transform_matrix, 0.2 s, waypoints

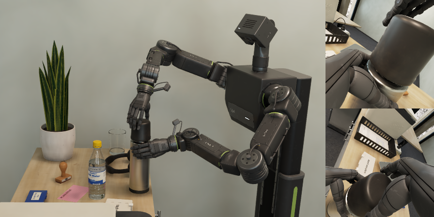R 556 -7 277, 0 -2 -100, 66 75 -2, 81, tips 12 -15 101, 18 90 104, 3 94 103, -11 94 100, -24 92 83. L 562 -10 182, 55 -76 -34, -82 -56 -7, 71, tips 12 3 105, 18 -81 106, 3 -78 106, -10 -79 103, -23 -79 90. Camera 1203 1673 851, -38 -88 -27, -92 39 4
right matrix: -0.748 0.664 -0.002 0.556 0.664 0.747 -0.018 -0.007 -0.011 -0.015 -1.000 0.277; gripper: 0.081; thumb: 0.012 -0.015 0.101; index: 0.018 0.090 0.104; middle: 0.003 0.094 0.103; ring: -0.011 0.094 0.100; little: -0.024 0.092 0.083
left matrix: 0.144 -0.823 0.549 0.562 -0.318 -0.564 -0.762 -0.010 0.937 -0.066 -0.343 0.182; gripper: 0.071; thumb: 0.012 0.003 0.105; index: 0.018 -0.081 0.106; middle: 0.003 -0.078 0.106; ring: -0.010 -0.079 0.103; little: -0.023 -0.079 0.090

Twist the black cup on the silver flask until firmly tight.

right matrix: -0.982 0.188 -0.004 0.558 0.188 0.982 -0.002 -0.007 0.004 -0.003 -1.000 0.277; index: 0.018 0.094 0.102; middle: 0.003 0.093 0.103; little: -0.024 0.093 0.083
left matrix: 0.140 -0.820 0.555 0.562 -0.316 -0.569 -0.759 -0.010 0.938 -0.069 -0.339 0.182; gripper: 0.056; thumb: 0.012 -0.038 0.103; index: 0.018 -0.063 0.108; middle: 0.003 -0.062 0.104; ring: -0.010 -0.070 0.104; little: -0.023 -0.080 0.090
